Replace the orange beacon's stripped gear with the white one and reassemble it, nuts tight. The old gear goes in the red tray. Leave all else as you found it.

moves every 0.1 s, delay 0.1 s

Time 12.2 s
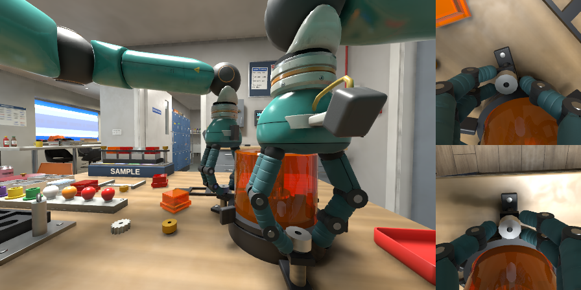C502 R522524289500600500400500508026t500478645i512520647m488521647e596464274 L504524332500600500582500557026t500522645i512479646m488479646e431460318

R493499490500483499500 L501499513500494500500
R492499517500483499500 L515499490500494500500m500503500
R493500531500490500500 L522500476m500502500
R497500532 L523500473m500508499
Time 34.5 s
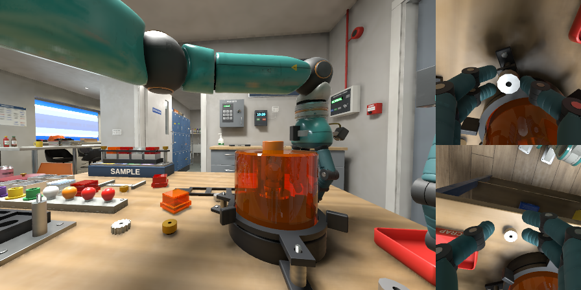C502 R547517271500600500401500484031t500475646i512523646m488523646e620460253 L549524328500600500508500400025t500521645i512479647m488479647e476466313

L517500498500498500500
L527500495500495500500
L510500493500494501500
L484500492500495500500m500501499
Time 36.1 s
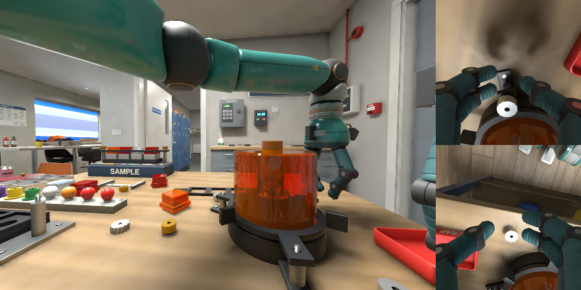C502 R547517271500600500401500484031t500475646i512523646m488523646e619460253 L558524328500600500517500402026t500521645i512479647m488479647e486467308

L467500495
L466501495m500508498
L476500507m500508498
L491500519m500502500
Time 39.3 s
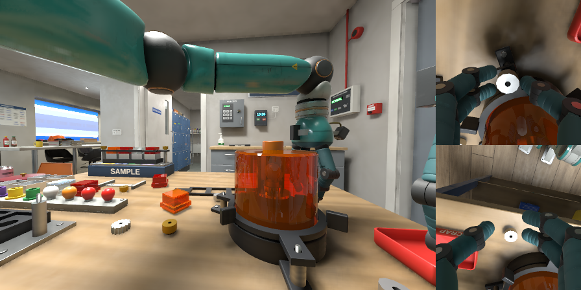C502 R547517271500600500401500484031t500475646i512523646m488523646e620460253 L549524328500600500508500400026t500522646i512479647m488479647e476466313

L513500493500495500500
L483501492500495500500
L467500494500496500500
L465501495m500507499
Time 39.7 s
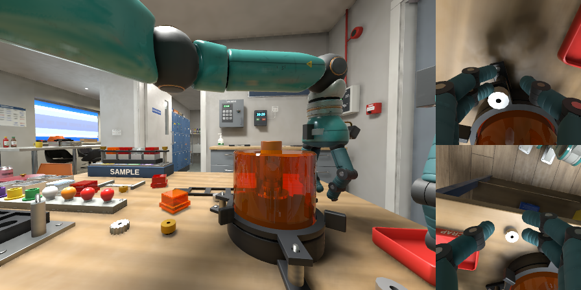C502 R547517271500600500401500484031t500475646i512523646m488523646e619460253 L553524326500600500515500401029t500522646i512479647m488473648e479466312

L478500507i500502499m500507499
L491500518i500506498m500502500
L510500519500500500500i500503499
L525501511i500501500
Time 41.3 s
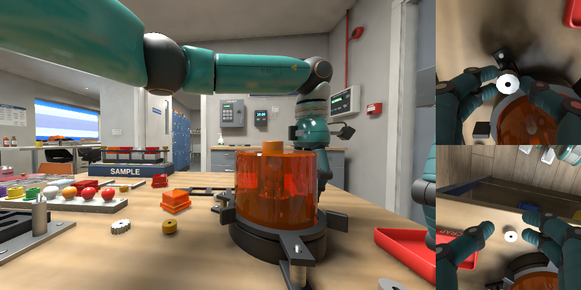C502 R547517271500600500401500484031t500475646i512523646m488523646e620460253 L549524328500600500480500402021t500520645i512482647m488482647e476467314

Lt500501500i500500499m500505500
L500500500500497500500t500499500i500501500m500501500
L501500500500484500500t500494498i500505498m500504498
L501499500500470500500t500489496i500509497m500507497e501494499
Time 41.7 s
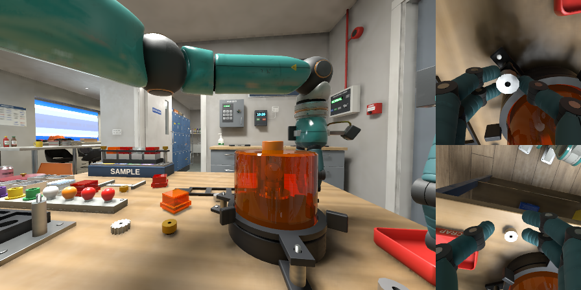C502 R547517271500600500401500484031t500475646i512523646m488523646e619460253 L549524328500600500471500404018t500519646i512483647m488485647e476467314

L501498500500464500500
L501497501500462500500
L501497501500462500500t500489496m500507497
L501497501500462500500t500488495i500509497m500508496
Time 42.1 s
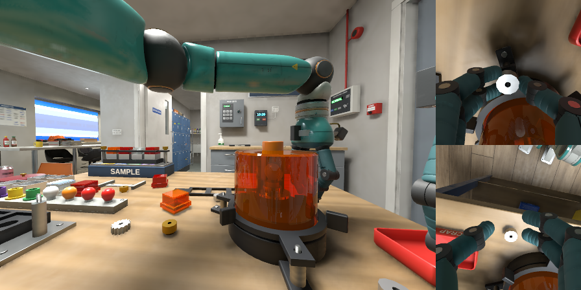C502 R547517271500600500401500484031t500475646i512523646m488523646e619460253 L549524328500600500520500402016t500518645i512485646m488486647e476466313

L501496501500462500500t500486494m500509496
L501496501500464500500
L501496501500478500500
hold
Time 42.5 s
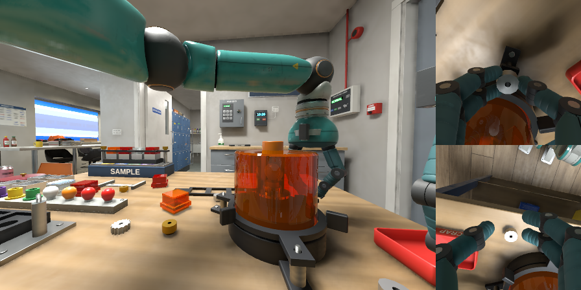C502 R547517271500600500401500484031t500475646i512523646m488523646e619460253 L549524328500600500563500423015t500518645i512485646m488486646e477465313

L501496501501499499500
hold
hold
L501499501500500500500
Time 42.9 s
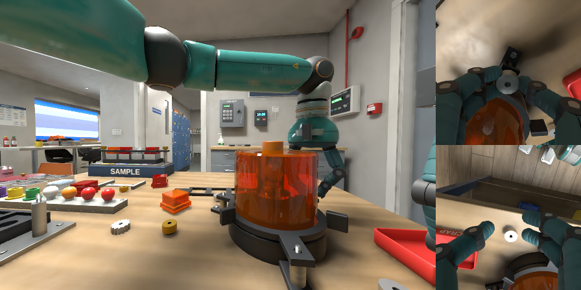C502 R547517271500600500401500484031t500475646i512523646m488523646e619460253 L550524328500600500573500432015t500518645i512485646m488486646e477465313

L501501501
hold
hold
L500500501500502500500t500490497i500507498m500507498
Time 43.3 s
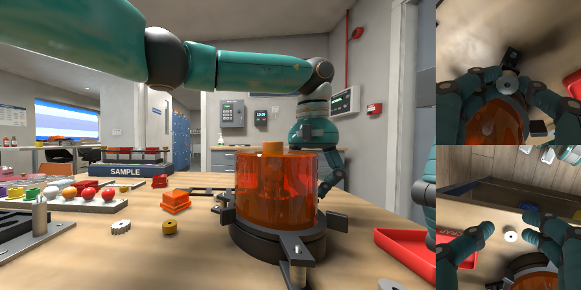C502 R547517271500600500401500484031t500475646i512523646m488523646e620460253 L550524328500600500573500432015t500517645i512485646m488486646e477465313

Lt500497499i500502499m500502499
Lt500501500i500499500m500499500
Lt500502500i500498500m500498500
Lt500503500i500497500m500497500
L501501501500504500500i500497500m500497500
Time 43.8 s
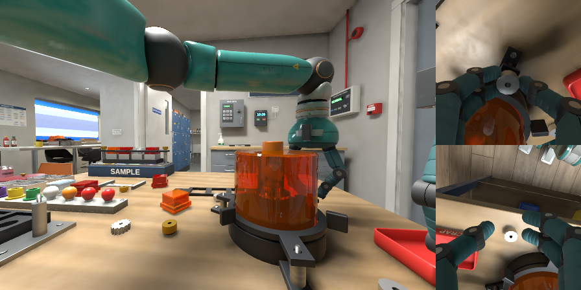C502 R547517271500600500401500484031t500475646i512523646m488523646e619460253 L550524328500600500572500431018t500519646i512484646m488485646e477465313

L501501500500520500500i500497500m500497500
L500500500500538499500
L500500500500547499500
L500500500500545500500i500499500m500498500
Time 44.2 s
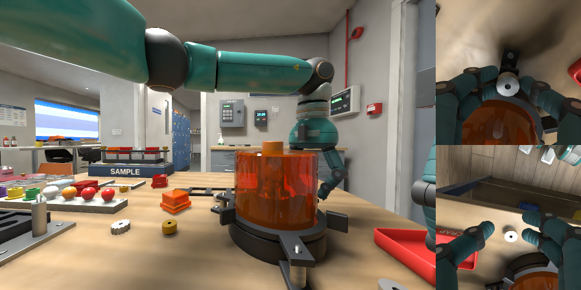C502 R547517271500600500401500484031t500475646i512523646m488523646e619460253 L550524328500600500550500413024t500521646i512481646m488481646e477466313

L500500499500529500500
Lm500499500
hold
L500499500500500500500
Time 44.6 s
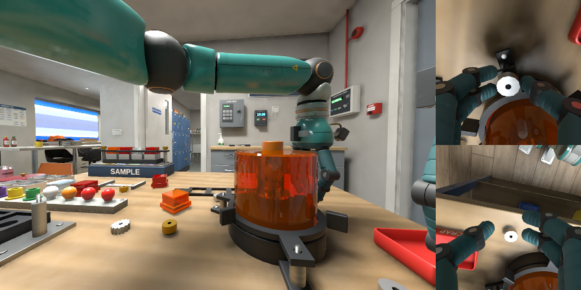C502 R547517271500600500401500484031t500475646i512523646m488523646e619460253 L550524328500600500508500400025t500522646i512480646m488480646e477466313

Li500499500m500499500
L500500500500503500500t500496500i500504500m500504500
L499500500500521500500t500495500i500505500m500505500
L498500500500537500500t500495500
L498500500500528500500t500501500i500505500m500505500
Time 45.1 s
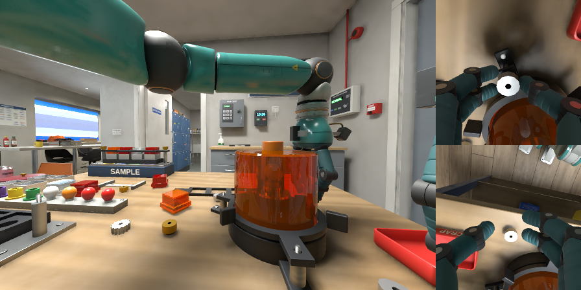C502 R547517271500600500401500484031t500475646i512523646m488523646e619460253 L550524328500600500495500400021t500519646i512482647m488482647e476466313

L499500500500512500500i500505500m500499500
Lt500496498i500501499m500502499
L500500500500497500500t500489497i500504498m500505498
L500500500500484500500t500487496i500506498m500507498
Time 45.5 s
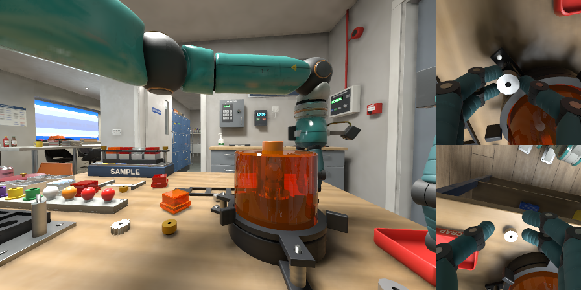C502 R547517271500600500401500484031t500475646i512523646m488523646e619460253 L549524328500600500470500405019t500520646i512485647m488484647e476467313

L500498500500471500500t500490497i500505498m500506498
L501498501500463500500t500490497i500507498m500506498
L501498501500462500500t500489496i500508497m500507498
L501497501500462500500t500488495i500509496m500508497
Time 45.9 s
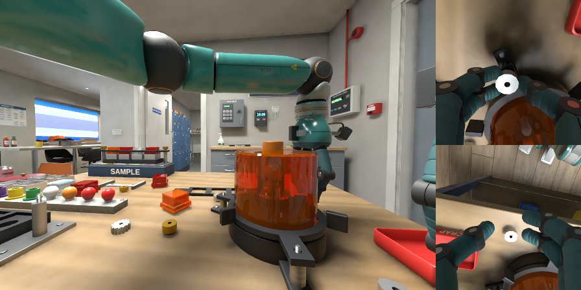C502 R547517271500600500401500484031t500475646i512523646m488523646e619460253 L549524328500600500506500400016t500518646i512485647m488485646e476466313

L501497501500462500500t500486494i500509496
L501498501500462501500m500508497
L501499500500465501500t500487495i500510496
L500499500500478500500t500488495
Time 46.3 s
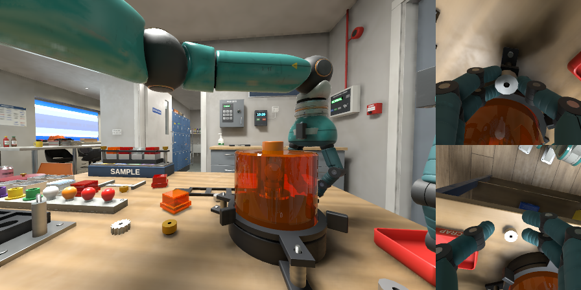C502 R547517271500600500401500484031t500475646i512523646m488523646e619460253 L550523328500600500558500419015t500517645i512484646m488485646e477465313

hold
L500500500500499500500
hold
L500499500
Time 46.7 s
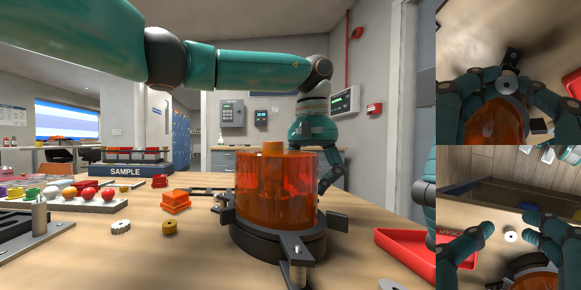C502 R547517271500600500401500484031t500475646i512523646m488523646e619460253 L550523328500600500573500432015t500517645i512485646m488485646e477465313

L500491503
L500484508
L500483517
L500489526
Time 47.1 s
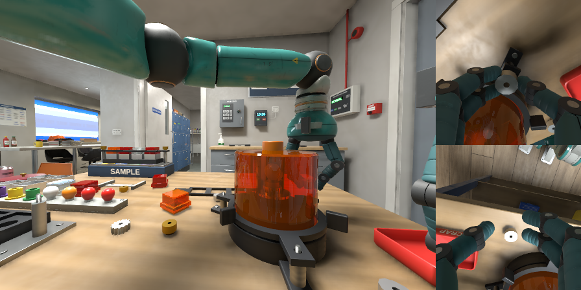C502 R547517271500600500401500484031t500475646i512523646m488523646e619460253 L550519330500600500573500432015t500517645i512485646m488485646e477463313

L500500529
L500513526
L500524518
L500531510
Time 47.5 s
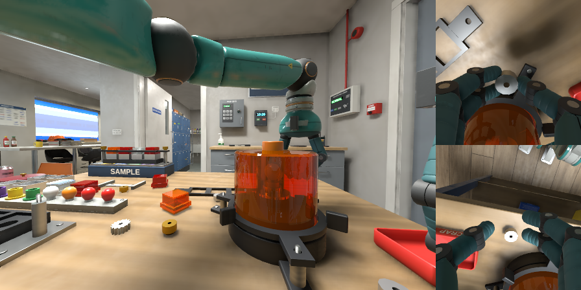C502 R547517271500600500401500484031t500475646i512523646m488523646e619460253 L549519341500600499573500432015t500517645i512485646m488485646e481464311

L500530505
L500526502
L500520501
L500516500
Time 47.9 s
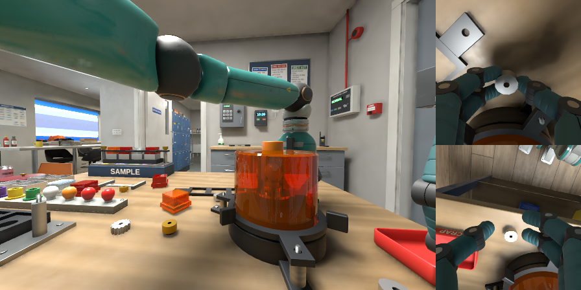C502 R547517271500600500401500484031t500475646i512523646m488523646e619460253 L549530344500600500573500431015t500517645i512485646m488485646e483471310

L500509500
hold
hold
L500500500500499500500t500491497i500508497m500507498
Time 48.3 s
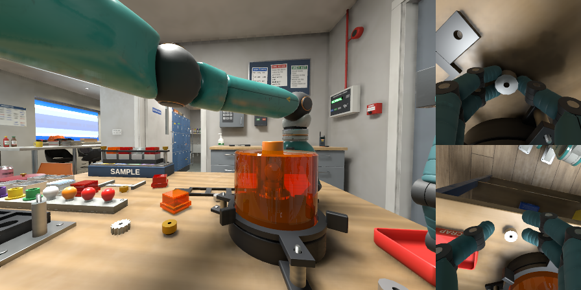C502 R547517271500600500401500484031t500475646i512523646m488523646e619460253 L549536344500600500573500431015t500517645i512485646m488485646e483473310

Lt500497499i500503499m500502499
L500500500500499500500t500501500i500499500m500499500
L500499500t500502500i500498500m500498500
L500491499t500503500i500497500m500497500
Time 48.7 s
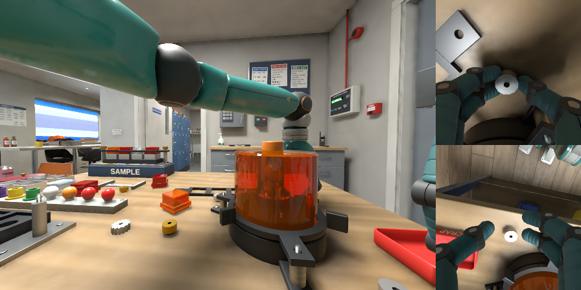C502 R547517271500600500401500484031t500475646i512523646m488523646e619460253 L549536344500600500574500432018t500518645i512483646m488484646e483473311

L500481499500501500500t500504500i500496500m500496500
L498468498500499500500t500512500i500488500m500487500
L495459496500496500500t500514500i500486500m500485500
L492453492500493500500m500488500
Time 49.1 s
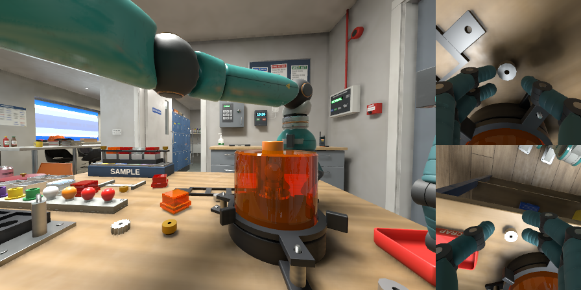C502 R547517271500600500401500484031t500475646i512523646m488523646e619460253 L549528343500600500574500433028t500523646i512478646m488479646e482469311

L489453488500490500500t500505500
L488452486500488500500
L487454485499486500500
L483459481499483501500
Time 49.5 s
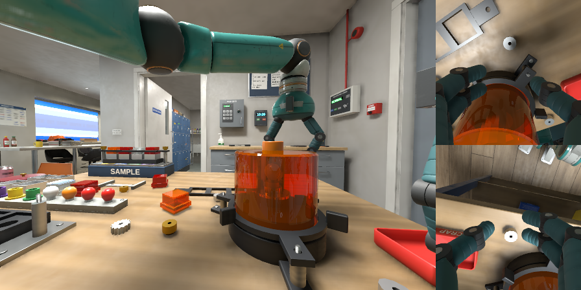C502 R547517271500600500401500484031t500475646i512523646m488523646e619460253 L544505338500600501584500446050t500534646i512467646m488467647e475458313

L479464476500479501500
L474473471500474500500e470478504
L470482468499471500500
L472491470499472500500
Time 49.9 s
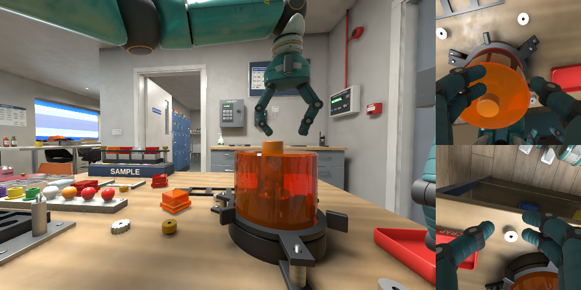C502 R547517271500600500401500484031t500475646i512523646m488523646e619460253 L535491327500600501597500477050t500534646i512467646m488467647e464448314

L477498474499477501500
L485504482499484501500
L492507490499490500500
L496505496
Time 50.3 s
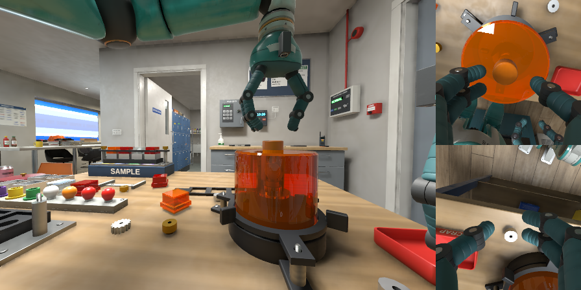C502 R547517271500600500401500484031t500475646i512523646m488523646e620460253 L526491317500600501600500506050t500534646i512467646m488467647e453444315

hold
hold
hold
L501507501t500495500i500505500m500505500
L502514502
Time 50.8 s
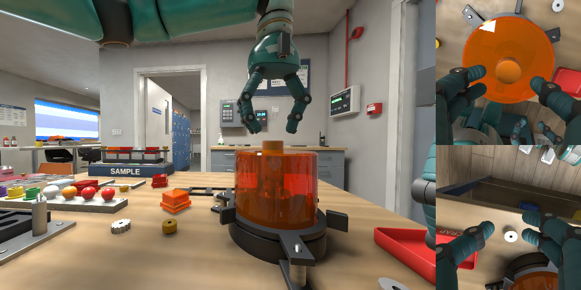C502 R547517271500600500401500484031t500475646i512523646m488523646e619460253 L526492316500600500600500508050t500534646i512467646m488467647e452445315

L502516502t500495500i500505500m500505500
L501513501t500495500i500505500m500505500
L500507501t500495500i500505500m500505500
Lt500495500i500505500m500505500
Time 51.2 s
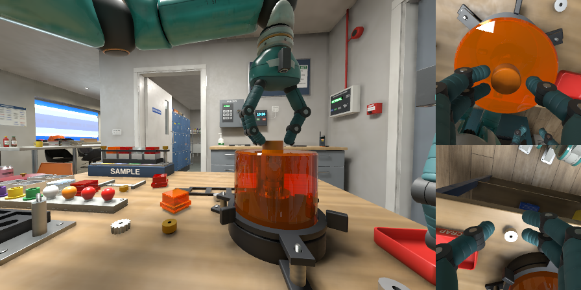C502 R547517271500600500401500484031t500475646i512523646m488523646e619460253 L526497317500600500600500508039t500528646i512473646m488472647e452448316

L500500500t500495500i500505500m500505500
Lt500495500i500505500m500501500
L500500500t500498500i500505500m500499500
Lt500495498i500503499m500504499
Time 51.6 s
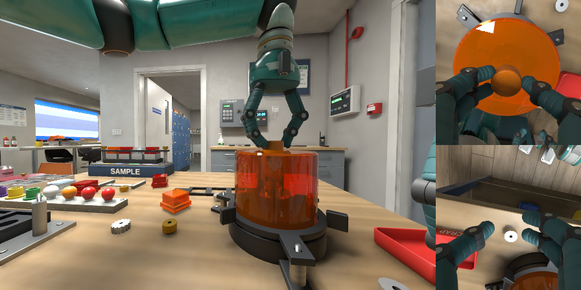C502 R547517271500600500401500484031t500475646i512523646m488523646e619460253 L526498317500600500600500508029t500523646i512478647m488475647e452448316

Lt500488495i500508497m500511497
Lt500484494i500511496m500513496
hold
Li500511497m500512497
L500499500t500484494i500512496
L500492500m500513496
R500500500500499500500 L500484500
L500476500t500482493i500513496m500514496
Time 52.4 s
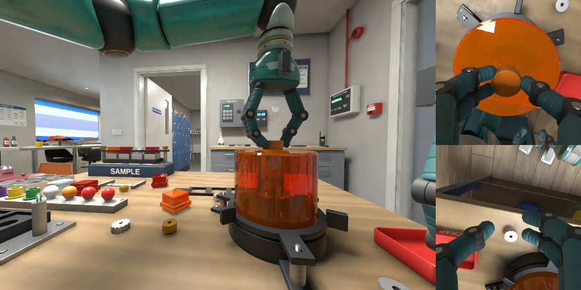C502 R547517271500600500401500484031t500475646i512523646m488523646e619460253 L526497317500600500600500508026t500521645i512479646m488477647e452448316

L500472500t500481492i500514495m500515495
L500463500t500479491i500516494m500517494
L500457500
L500456500e506474488
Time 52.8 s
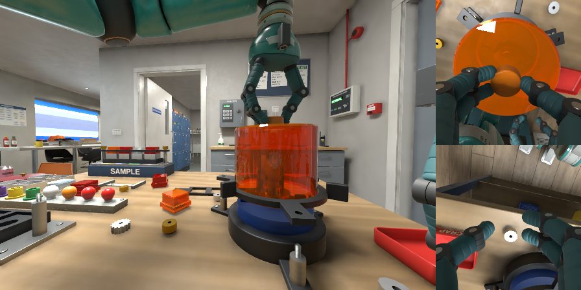C502 R547517271500600500401500483031t500475646i512523646m488523646e619460253 L526485317500600500600500508026t500521645i512479646m488477646e453442314

R499499501 L499460501e502472486
R497495507 L492470507e497479490
R494490514500501500500 L483482515e488485494
R489485524 L472492525e477491497
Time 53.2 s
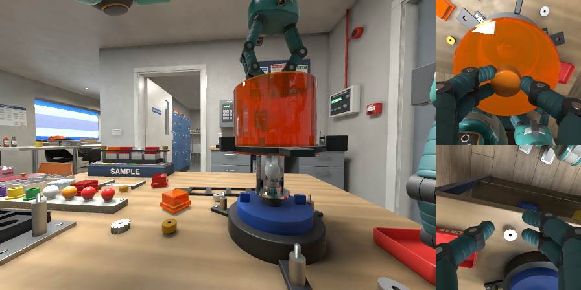C502 R546517271500600500401500483031t500475646i512523646m488523646e619459254 L526470318500600500600500508026t500521645i512479646m488477646e454432309

R486479532501501500500 L466496530e473497500
R484476537 L461500534
R483475538 L460500535
R483475539 L459502536
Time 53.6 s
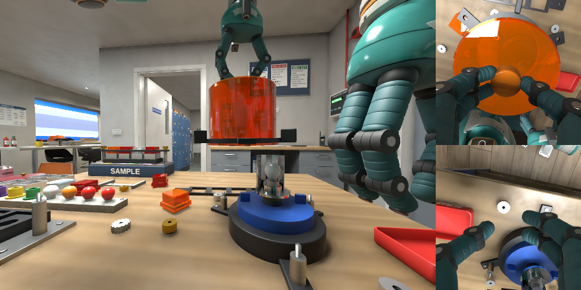C502 R541508284500600500401500485031t500475646i512523646m488523646e612456261 L511466330500600500600500508026t500521645i512479646m488477646e443431309

R483476539 L460503536
R482481541 L460506536
R482489541e470493518 L461510535
R483497539 L462514534
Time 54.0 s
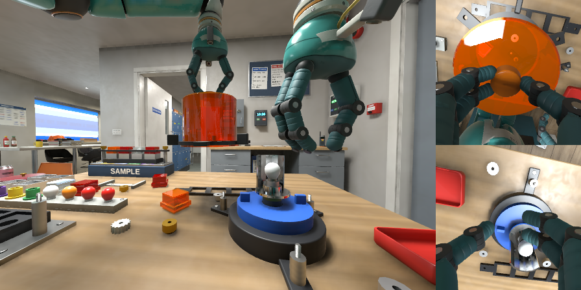C502 R533498301500600499401500485031t500475646i512523646m488523646e600453270 L493468345500600499600500508026t500521645i512479646m488477646e432435310

R485502535 L462516534
R490507523 L462517534
R495507513 L462516534
R498505505 L464516532
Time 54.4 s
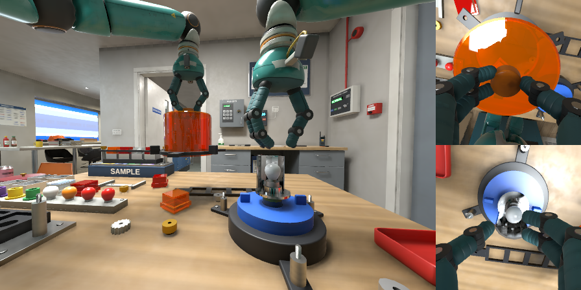C502 R527498314500600499401500485031t500475646i512523646m488523646e589453276 L479475358500600499600500508026t500521645i512479646m488477646e425440311

L467515529
L475511522
L484507514
L492503507
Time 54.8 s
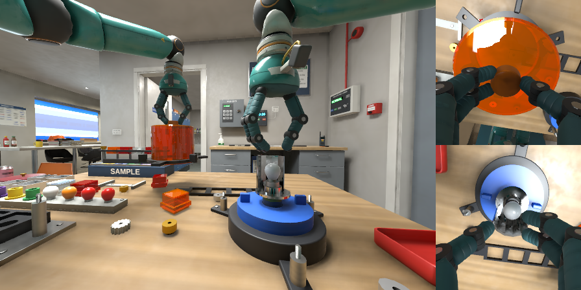C502 R526500316500600500401500485031t500475646i512523646m488523646e588454276 L462482372500600499600500508026t500521645i512479646m488477646e423445312

hold
hold
hold
L500499500501500500500
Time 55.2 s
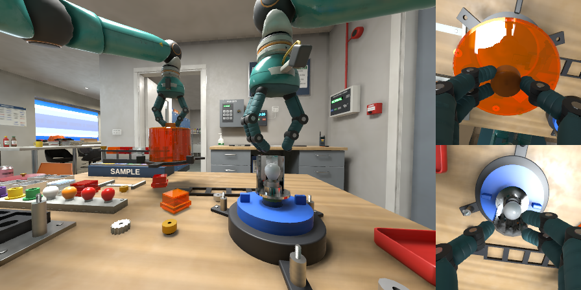C502 R526500316500600500401500485031t500475646i512523646m488523646e588454276 L460483374500600499600500508026t500521645i512479646m488477646e423445312

hold
R500500500
hold
hold
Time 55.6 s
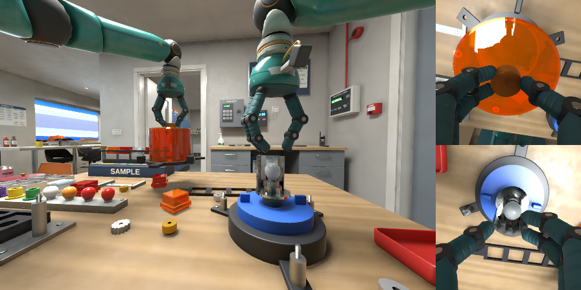C502 R526500316500600500401500485031t500475646i512523646m488523646e588454276 L460483374500600500600500508026t500521645i512479646m488477646e423445312

R498508498
R497517497
R498523497
R499523499
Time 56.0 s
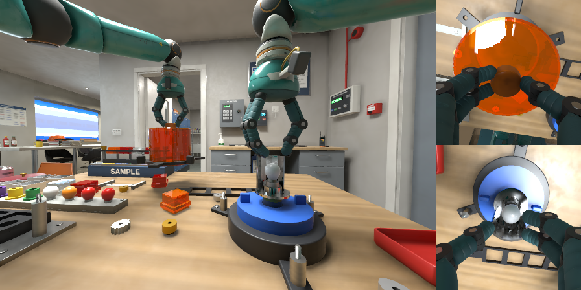C502 R525504316500600500401500485031t500475646i512523646m488523646e588456277 L460483374500600500600500508026t500521645i512479646m488477646e423445312

R500522499
R500518499
R500510500
hold
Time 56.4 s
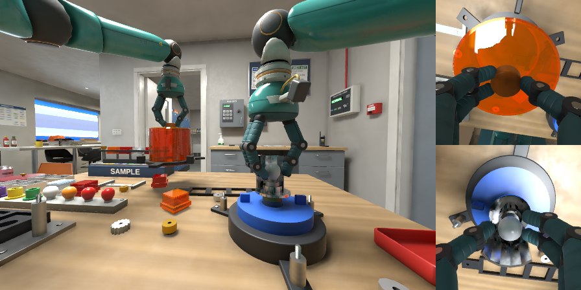C502 R525513315500600500401500485031t500475646i512523646m488523646e589461277 L460483374500600500600500508026t500521645i512479646m488477646e423445312

R500500500
hold
Rt500504500i500496500m500497500
R500500500500499500500t500505500i500495500m500496500
Rt500505500
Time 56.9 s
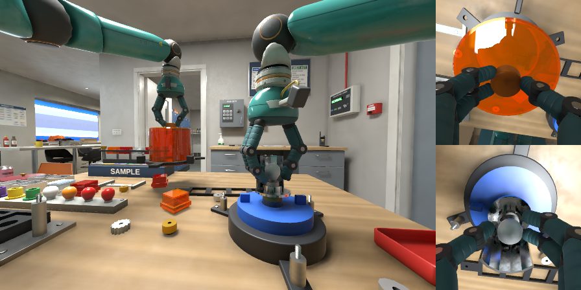C502 R525514316500600500401500485031t500475646i512523646m488523646e589461277 L460483374500600500600500508026t500521645i512479646m488477646e423445312

R500499500500499500500t500505500i500495500m500496500
Rt500505500i500495500m500496500
Rt500505500i500495500m500496500
Rt500505500i500495500m500496500
